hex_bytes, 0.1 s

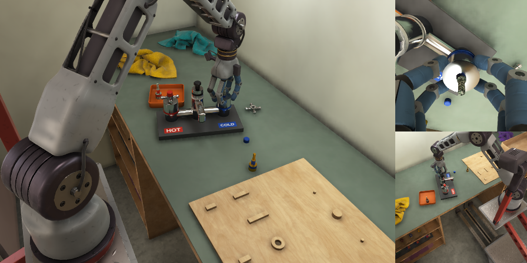R 86 603 913, -1 100 0, 70 1 71, 31, tips 19 -24 146, 18 24 146, -18 23 147, -18 -23 146. Base. Camera 690, 0 64 77, 100 1 0

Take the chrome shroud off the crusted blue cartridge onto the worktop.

8008007CD800800800DE9800800800800800800800800800800800800800800800
